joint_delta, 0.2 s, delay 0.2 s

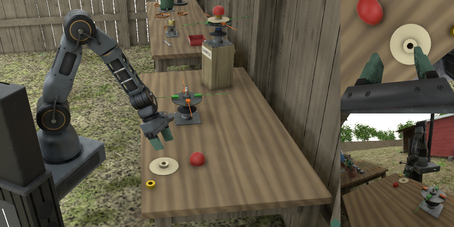R joints 46 18 135 -72 21 -65, 274 -312 90, -2 -46 -89, -100 7 -1, 60. Torso joints 514. Base. Camera -745 -894 848, 77 42 -48, 45 -89 -4

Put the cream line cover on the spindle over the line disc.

R536492525477494524500
